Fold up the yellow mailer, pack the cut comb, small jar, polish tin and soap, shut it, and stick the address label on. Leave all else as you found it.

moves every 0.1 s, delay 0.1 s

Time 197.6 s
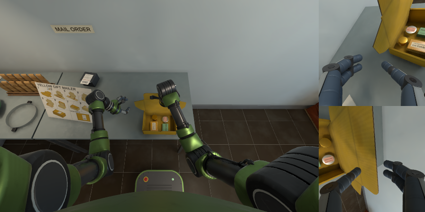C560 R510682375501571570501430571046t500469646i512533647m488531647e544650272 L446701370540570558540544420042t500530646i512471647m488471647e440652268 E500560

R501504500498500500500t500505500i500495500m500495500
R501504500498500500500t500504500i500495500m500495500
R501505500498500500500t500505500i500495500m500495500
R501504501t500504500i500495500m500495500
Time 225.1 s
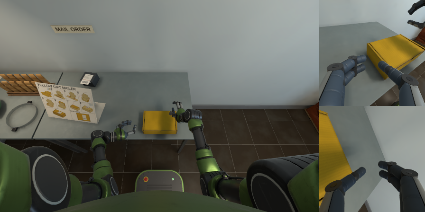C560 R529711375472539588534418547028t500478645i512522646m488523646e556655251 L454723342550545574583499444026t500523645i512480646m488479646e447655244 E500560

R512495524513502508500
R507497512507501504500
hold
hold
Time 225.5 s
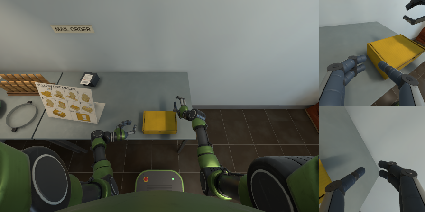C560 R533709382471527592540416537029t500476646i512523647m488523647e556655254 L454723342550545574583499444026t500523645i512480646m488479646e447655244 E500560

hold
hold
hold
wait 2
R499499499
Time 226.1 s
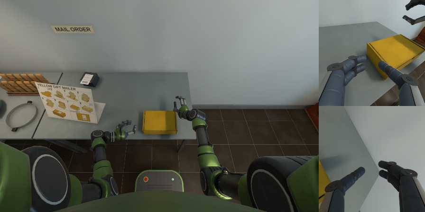C560 R533709382471527592540416537030t500476646i512523647m488523647e556655254 L454723342550545574583499444026t500523645i512480646m488479646e447655244 E500560

hold
hold
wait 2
B503502503
B509505509
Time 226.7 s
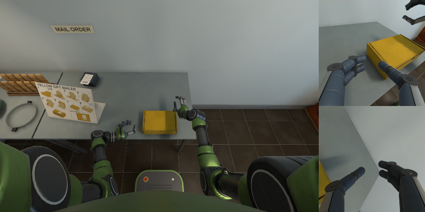C560 R532709382471527592540416537030t500476646i512523647m488523647e556655254 L454723342550545574583499444026t500523645i512480646m488479646e447655244 E500560

B518510517
B526515525
B533519532
B540523539
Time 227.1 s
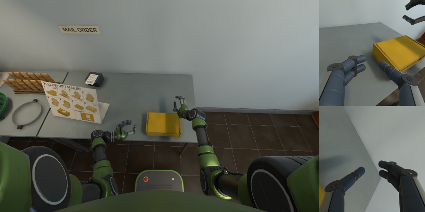C560 R532709383471526592541416536030t500476646i512523647m488523647e555655256 L453723343550545574583499445026t500523645i512480646m488479646e445655246 E500560

B546527545
B550530550
B553532553
B556535557
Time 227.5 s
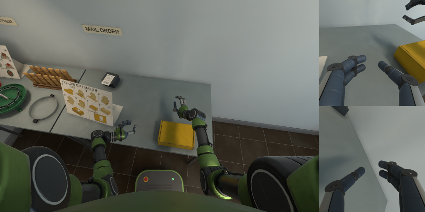C560 R532709382471527592540416537030t500476646i512523647m488523647e556655254 L454723342550545574583499445026t500523645i512480646m488479646e446655244 E500560

B559536559
B560537560
B559536559
B558535558
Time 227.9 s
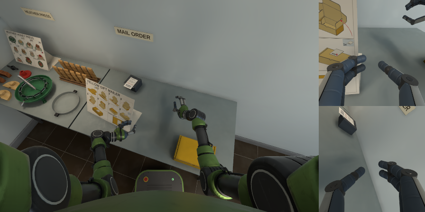C560 R532709382471527592540416537030t500476646i512523647m488523647e554655258 L454723342550545574583499444026t500523645i512480646m488479646e444655246 E500560

B555534555
B552532552
B547529547
B542525542
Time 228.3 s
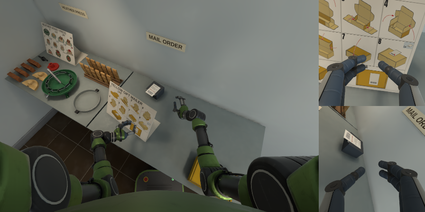C560 R532709381471527592540416537030t500476646i512523647m488523647e556655253 L454723341550545574583499444026t500523645i512480646m488479646e447655243 E500560

B536521536
B530517530
B523512522
B514508514
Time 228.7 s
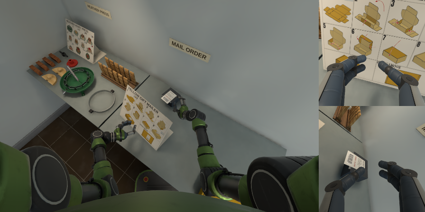C560 R533709381472527592540416537030t500476646i512523647m488523647e557655252 L454723341550545574583499444026t500523645i512480646m488479646e448655243 E500560

B506503506
hold
hold
hold
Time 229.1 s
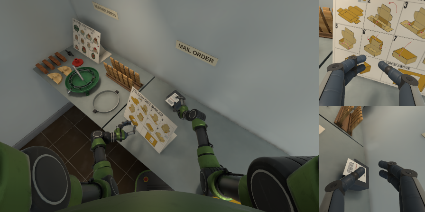C560 R533709381472527592540416537030t500476646i512523647m488523647e557655252 L455723341550545574583499444026t500523645i512480646m488479646e448655243 E500560

hold
hold
hold
hold
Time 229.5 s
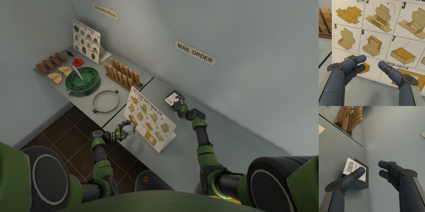C560 R532709382471527592540416537030t500476646i512523647m488523647e556655254 L454723342550545574583499444026t500523645i512480646m488479646e447655245 E500560

hold
hold
hold
hold
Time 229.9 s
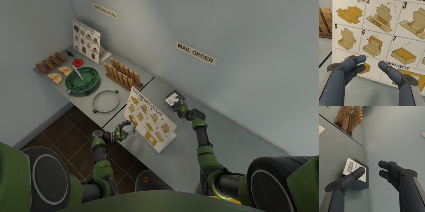C560 R532709382471527592540416537030t500476646i512523647m488523647e556655254 L454723342550545574583499444026t500523645i512480646m488479646e447655244 E500560

hold
R500501499 L500502499
R500507499e500508500 L500507499e500508500
R500516498e500517500 L500516499e500517500
